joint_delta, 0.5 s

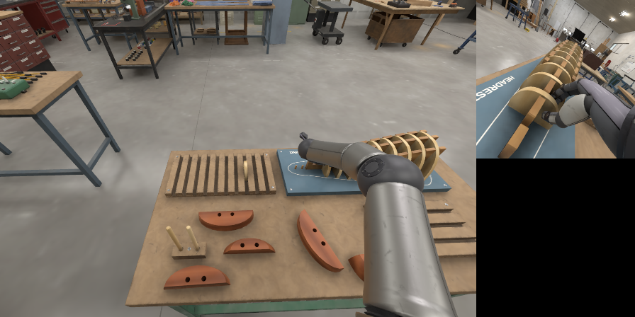R joints 103 26 28 59 -104 -64 142, 636 -379 80, 32 -22 -92, -5 -98 21, 21, tips 12 22 105, 20 57 106, 5 56 105, -8 34 52. Torso joints 832. Base. Camera 132 -5 646, 69 -2 -72, -3 -100 0

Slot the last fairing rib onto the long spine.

R581509492575511463498505t500498500i500502499m500503500r500500503 B500500500
